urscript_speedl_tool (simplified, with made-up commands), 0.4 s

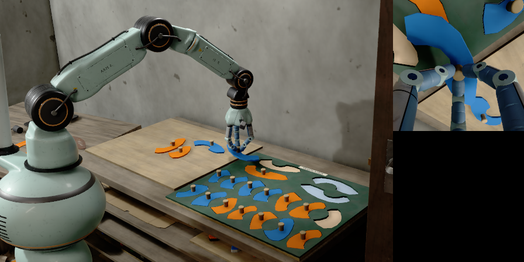R 102 733 1739, -5 100 2, -90 -5 42, 11, tips 0 -13 146, 12 7 145, -12 6 146. Base. Camera 817, -2 36 93, 100 6 0

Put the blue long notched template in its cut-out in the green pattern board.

speedl(in_tool([0.076, -0.167, -0.005, -0.02, 0.02, -0.42]), a=5)
rq_move(255)
set_thumb([0.000, 0.000, 0.000])
set_index([0.000, 0.000, 0.000])
set_middle([0.000, 0.000, 0.000])
set_base([0.000, 0.000, 0.000])
